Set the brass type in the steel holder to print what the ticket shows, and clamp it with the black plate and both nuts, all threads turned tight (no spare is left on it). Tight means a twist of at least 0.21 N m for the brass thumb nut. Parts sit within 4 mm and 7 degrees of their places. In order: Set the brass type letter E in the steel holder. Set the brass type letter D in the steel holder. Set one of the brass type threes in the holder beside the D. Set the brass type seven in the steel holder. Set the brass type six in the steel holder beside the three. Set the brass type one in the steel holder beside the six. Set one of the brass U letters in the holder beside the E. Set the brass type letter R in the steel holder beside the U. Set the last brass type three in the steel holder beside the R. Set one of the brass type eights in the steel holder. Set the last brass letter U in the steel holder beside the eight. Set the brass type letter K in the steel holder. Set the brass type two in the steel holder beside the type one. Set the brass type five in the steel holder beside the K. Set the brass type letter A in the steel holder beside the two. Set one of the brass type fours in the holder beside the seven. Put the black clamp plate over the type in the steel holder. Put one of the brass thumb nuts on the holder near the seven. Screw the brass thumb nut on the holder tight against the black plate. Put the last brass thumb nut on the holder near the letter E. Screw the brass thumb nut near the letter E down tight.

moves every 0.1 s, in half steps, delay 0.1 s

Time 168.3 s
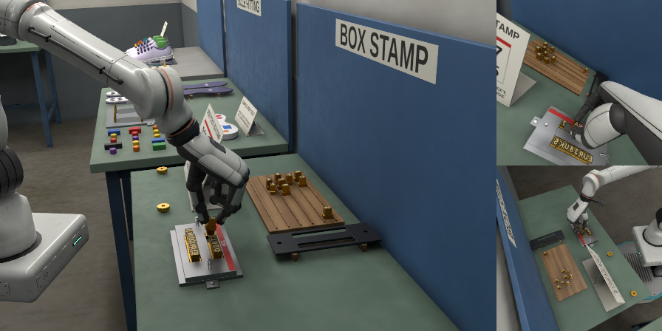C520 R475622502482598506597517518002t521550676i523583679m509563594r486559584l469558576e366517521

R498518496
R498518498
R498516500
R500512500
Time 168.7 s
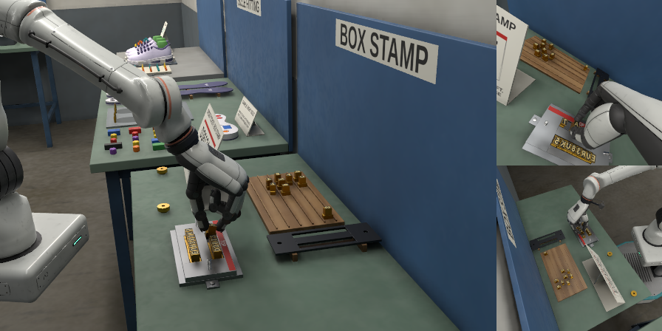C520 R475627501482598507597516517002t521550676i523583679m509563594r486559584l469558576e367517521

R502506500
R500502502502500496500
R496498500504500486500
R490498498505500476500
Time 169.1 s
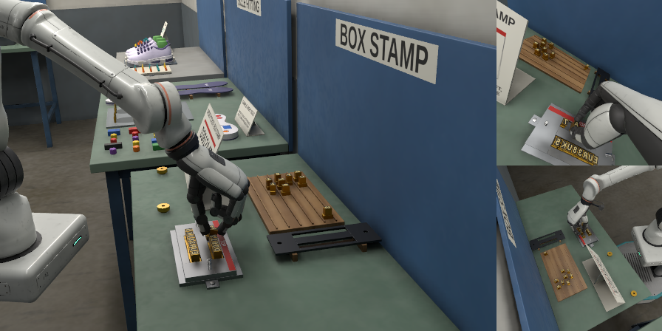C520 R475628502487599508598512517002t521550676i523583679m509563594r486559584l469558576e366517521

R484500497507500472500
R484502497507502474500
R490504494503502484500
R496508494
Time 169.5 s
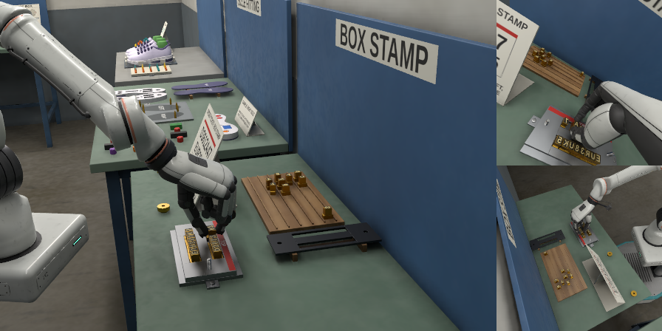C520 R474628501504599512598494517002t521550676i523583679m509563594r486559584l469558576e359516523

R500508496
R500506496
R498502496
hold
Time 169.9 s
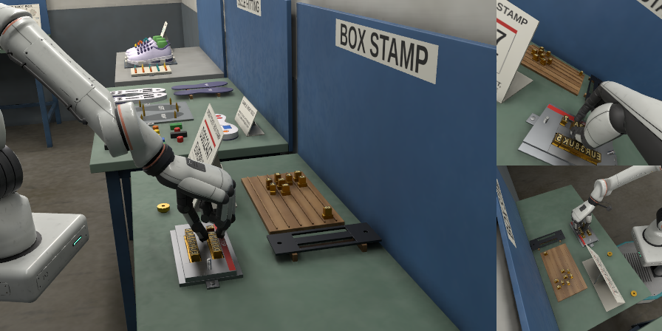C520 R474630500504599512598494517002t522550676i523583679m509563594r486559584l469558576e360516522

hold
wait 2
R498500500t500503500i500497499
R498502500t500499500i500499500
R498500500i500501500
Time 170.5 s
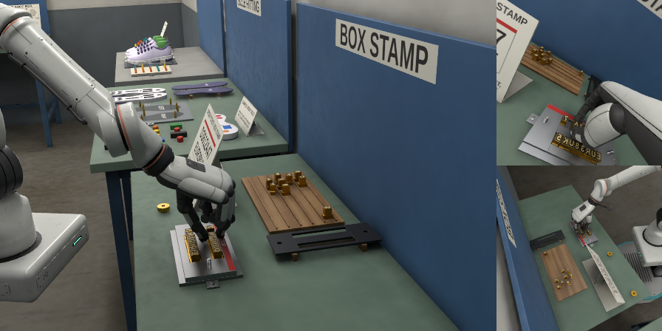C520 R474630500504599512598494517002t521550677i523584679m509563594r486559584l469558576e360516522

R498498500t500498500i500502500
R498490500t500497500i500502500
R500478502t500497500i499503500
R510466512500506500500
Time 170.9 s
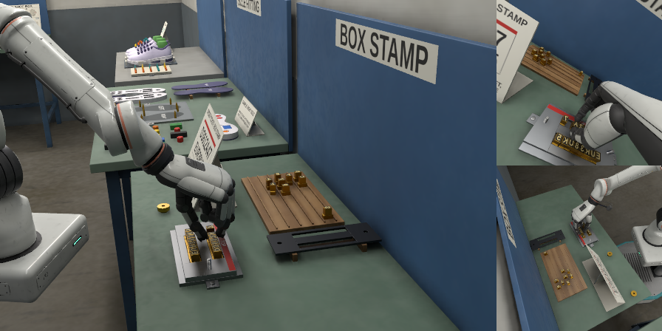C520 R474628500504599512598494516006t521547677i523586679m509563594r486559584l469558576e359516523

R519462525500514500500t500501500i499501500m500500503r500500503l500499502
R527472537500520500500t500501500r500501504l501497504
R531488543500524500500i500499499m500500503r499501505l501498504
R533496545500524502500m500500503r500500503l501498504
